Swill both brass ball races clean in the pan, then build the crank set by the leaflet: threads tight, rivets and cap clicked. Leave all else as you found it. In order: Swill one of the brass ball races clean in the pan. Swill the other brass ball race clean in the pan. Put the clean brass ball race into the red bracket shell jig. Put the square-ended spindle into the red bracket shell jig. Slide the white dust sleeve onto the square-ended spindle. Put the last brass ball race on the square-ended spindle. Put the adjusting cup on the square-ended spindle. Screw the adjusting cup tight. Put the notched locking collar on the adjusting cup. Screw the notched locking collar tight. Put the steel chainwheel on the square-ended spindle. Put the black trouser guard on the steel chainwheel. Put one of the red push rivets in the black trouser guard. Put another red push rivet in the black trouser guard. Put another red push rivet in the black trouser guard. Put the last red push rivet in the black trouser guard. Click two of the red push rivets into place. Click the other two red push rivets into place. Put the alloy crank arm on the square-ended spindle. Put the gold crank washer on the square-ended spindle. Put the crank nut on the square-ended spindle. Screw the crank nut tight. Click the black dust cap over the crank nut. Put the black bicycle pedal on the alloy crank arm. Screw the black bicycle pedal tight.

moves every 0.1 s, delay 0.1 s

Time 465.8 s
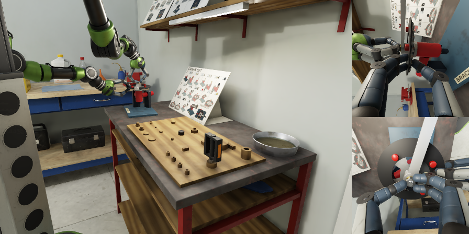C518 R443549574501600501409501459010t500484630i512512631m488511631e426496479 L427554567582508557493600495004t500510645i512489646m488489646e329513470

Rt500505497i500498498m500498498
Rt500512493i500493496m500494496
Rt500514491i500490495m500492494
Rt500512493
Rt500508497i500489494m500490494
hold
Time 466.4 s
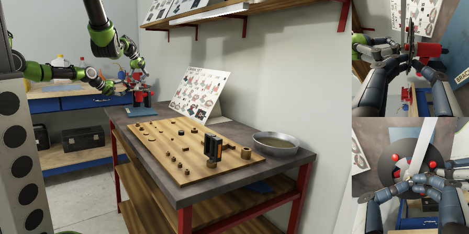C518 R443548574501600501409501459005t500489627i512512631m488510631e426496479 L427554567582508557493600495004t500510645i512489646m488489646e330513470

Ri500488493m500489493
Rt500509495i500487492
Rt500510495m500488492
Rm500488491
Ri500486491m500487491
hold
hold
Rt500512494i500485490m500486490
hold
Ri500484489m500485489
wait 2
R500500498500505501500
R500500498500509501500
R500500498500514501500
R499500499500514500500 Li500508496
R499500499500511500500t500511495m500484488
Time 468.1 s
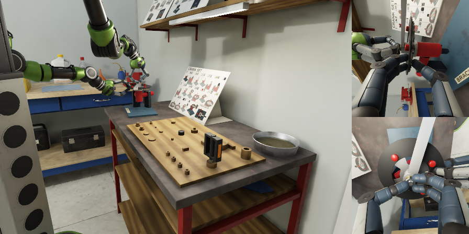C518 R443548573501600501405501467005t500489627i512512631m488510631e425495481 L427554567582508557493600495004t500510645i512489646m488489646e330513470

Li500508497
hold
hold
hold
R500501499500505501500
R500501499500509501500
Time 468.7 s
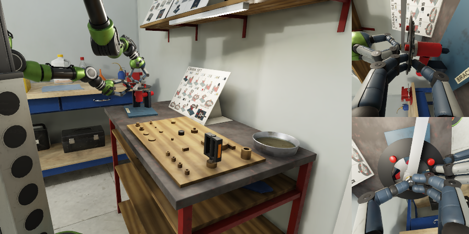C518 R443548573501600501404501474005t500489627i512512631m488510631e425494482 L427554567582508557493600495004t500510645i512489646m488489646e330513470

R500501499500512501500
R500501499500513500500t500511496m500484487
R500500499500510500500
hold
R499501499
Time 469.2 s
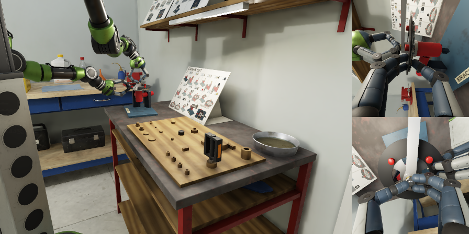C518 R443548573502600500401502487005t500489627i512511631m488511631e425492484 L427554567582508557493600495004t500510645i512489646m488489646e330513470

hold
hold
R500499499500500500500t500510497i500484488m500483486 Lm500509496
hold
hold
hold
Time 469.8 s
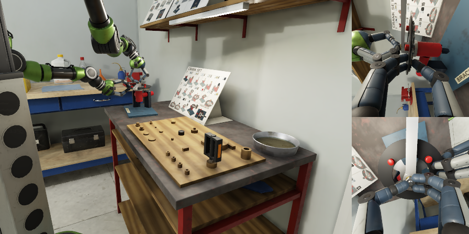C518 R443548573502600500401502487005t500489628i512511632m488510631e425492484 L427554567582508557493600495004t500510645i512489646m488489646e330513470

R500499498500500500500
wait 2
Rt500511496i500483486m500482486
Ri500485489m500484489
Rt500505498i500492494m500491494
Rt500500499i500501500m500501500
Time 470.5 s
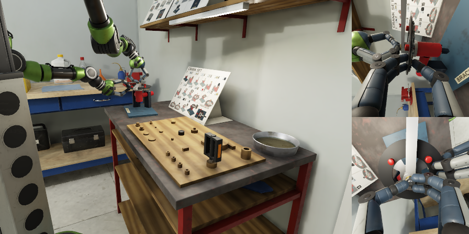C518 R443548573503600500401503486005t500488628i512511632m488510631e425492484 L427554567582508557493600495004t500510645i512489646m488489646e330513470

Rt500498500i500502500m500502500
Rt500497500i500503500m500503500
Rt500495501i500505500m500504500
Rt500493501i500506500m500506500
Rt500494501i500505499
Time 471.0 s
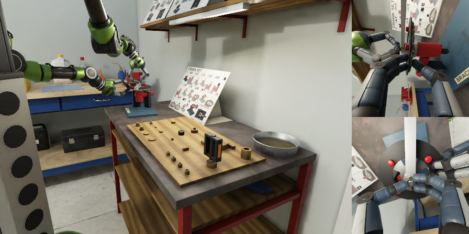C518 R443548573502600500401502487012t500485628i512514632m488514631e425492484 L427554567582509557493600495004t500510645i512489646m488489646e329513470

Rt500498501i500502499
R500499499
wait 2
R500492499500501501500t500495500i500505500m500505499
R499484499500502502500t500490500i500511500m500510499
R499472500
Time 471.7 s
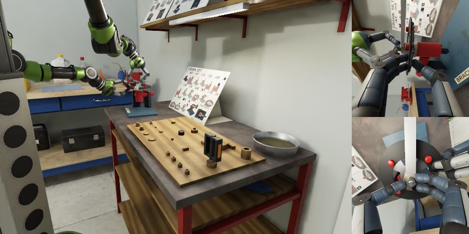C518 R443547573502600500401502487024t500479630i512520631m488520631e425492484 L427554567582509557493600495004t500510645i512489646m488489646e329513470

R500464499t500494500i500506500m500506500
R500464499500500501500
R500470499 Li500508497
R500482499
R500490499
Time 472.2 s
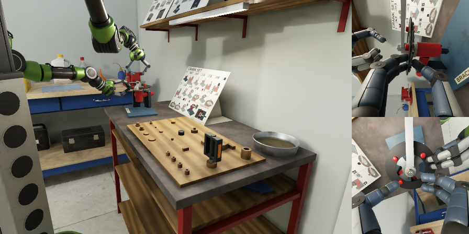C518 R443535573500600500401500489040t500471630i512528631m488528630e425491485 L427554567582508557493600495004t500510645i512489646m488489646e329513470

hold
hold
hold
hold
Rt500494506i500506505m500506506
Rt500480514i500520514m500520514
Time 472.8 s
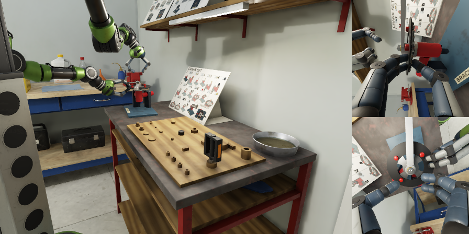C518 R443534573500600500401500489043t500469631i512529632m488529632e425491486 L427554567582508557493600495004t500510645i512489646m488489646e329513470

Rt500464516i500535516m500535516
Rt500465510i500538509m500537509
Rt500478503
Rt500488499m500512499
hold
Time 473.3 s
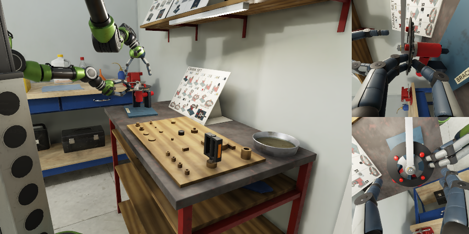C518 R443534573500600500401500489126t500428647i512573647m488573647e425491486 L427554567582509557493600495004t500510645i512489646m488489646e329513470

Rt500497499i500501500m500501500
R500499498
R501494493
R502490485
R505492468
R509499451t500504500i500496500m500496500
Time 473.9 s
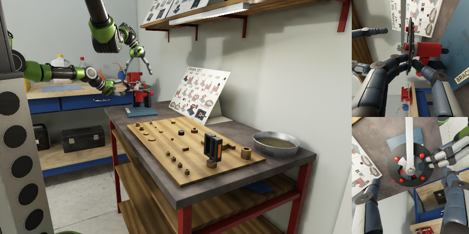C518 R443532571500600500401500489126t500425646i512574647m488574647e425493483 L427554567582508557493600495004t500510645i512489646m488489646e329513470

R513508439t500512500i500488500m500488500
R516513434i500489500m500488500
R518518433t500511499i500489499m500489499
R520520433t500511500i500489500m500489500
R523522435499499500500t500511500i500489500m500488500
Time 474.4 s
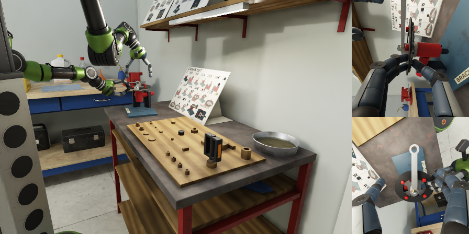C518 R448536547500600501401500488103t500439646i512559647m488559647e427507460 L427554567582508557493600495004t500510645i512489646m488489646e330513470

R525522436t500512500i500488500m500488500
R527523438t500511500i500489500m500488500
R529524439t500511500i500489500m500488500
R531525440t500512500i500488500m500488500
R533526441t500512500i500488500m500488500
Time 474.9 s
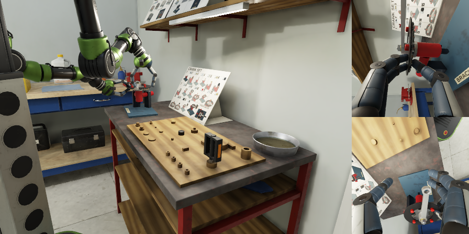C518 R459545522499600500401499488067t500457646i512542647m488541647e427513435 L427554567582508557493600495004t500510645i512489646m488489646e330513470

R535526443t500512500i500488500m500488500
R537526445t500512500i500488500m500488500
R538527446t500504499i500497499m500497499
R540528448t500513496i500490497m500490497
R541529449500499499500t500502500i500498500m500498500
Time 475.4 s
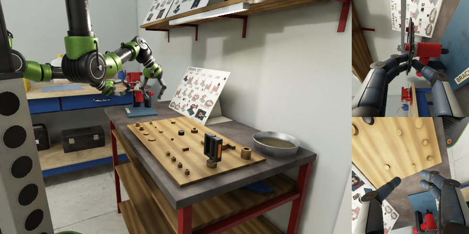C518 R474556499499600500401499488038t500472645i512528646m488526646e422513417 L427554567582509557493600495004t500510645i512489646m488489646e330513470

R543529451t500510498i500492499m500492499
R545530453t500498501i500500501m500501501
R545531455t500505499i500496499m500497499
R546532458t500496502i500502501m500503501
R543533461
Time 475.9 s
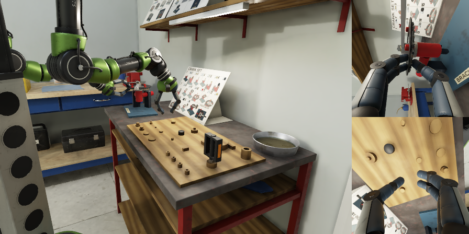C518 R491569479499600500401499487024t500480644i512521645m488521645e415513414 L427554567582509557493600495004t500510645i512489646m488489646e330513470

R535531469i500502501
R525526479
R514517488
hold
hold
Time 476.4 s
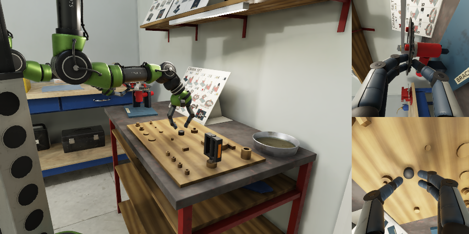C518 R503580469499600500401499487030t500476646i512523646m488523646e416513417 L427554567582509557493600495004t500510645i512489646m488489646e330513470

R500500499
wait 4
R499499500
hold
hold
R499504501
R499509501
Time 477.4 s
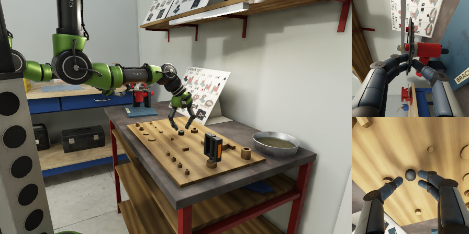C518 R503580469500600500401500487030t500476646i512523646m488523646e416513417 L427554567582509557493600495004t500510645i512489646m488489646e330513470

R499514501
R500515500501499499500
R499511499
hold
R499501499500500500500
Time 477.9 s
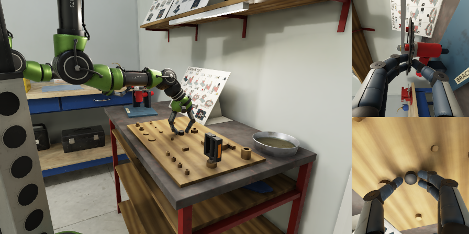C518 R503585470500600500401500486030t500476646i512523646m488523646e416513417 L427554567582509557493600495004t500510645i512489646m488489646e330513470

Rt500505500i500496500m500496500
Rt500506500i500495500
Rt500506500m500495500
Rt500506500i500495500m500496500
Rt500501499i500499500m500495500
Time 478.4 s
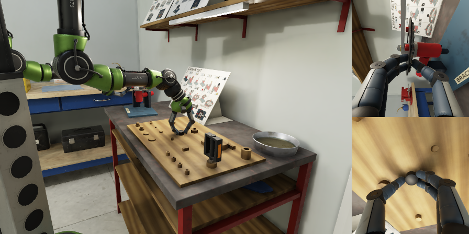C518 R503585470500600500401500486021t500481646i512520647m488519647e417513418 L427554567582509557493600495004t500510645i512489646m488489646e330513470

Rt500504498i500498499m500498499
Rt500510496i500493498m500494498
Rt500515494i500489496m500491496
Rt500515494i500488496m500489496
Ri500487496
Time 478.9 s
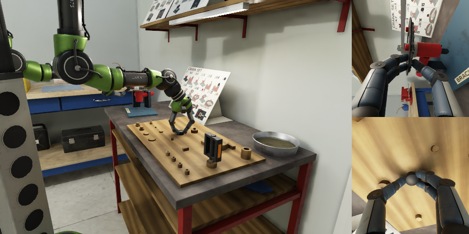C518 R503585470500600500401500486018t500484645i512519647m488518646e417513418 L427554567582509557493600495004t500510645i512489646m488489646e330513470

hold
hold
R499494501
R499488505
R497478517
R494470532
